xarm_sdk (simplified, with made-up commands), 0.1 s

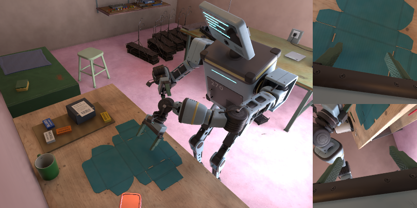R 442 -139 1033, 40 85 -35, -15 -31 -94, 110. L 693 -9 974, 57 -1 -82, 0 -100 0, 100. Base. Camera 1120 537 1772, -51 -58 -63, -78 63 5
right.set_servo_cartesian([441.6, -139.5, 1033.2, -110.5, 0.3, -25.5])
right.set_gripper_position(850)
left.set_servo_cartesian([693.1, -9.1, 974.2, 179.7, -34.9, -0.1])
left.set_gripper_position(775)
base.move(0.0, 0.0, 0.0)

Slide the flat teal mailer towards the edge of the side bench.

right.set_servo_cartesian([441.5, -139.5, 1033.4, -110.5, 0.3, -25.5])
left.set_servo_cartesian([705.9, -8.7, 939.4, 179.4, -35.4, -0.1])
left.set_gripper_position(615)
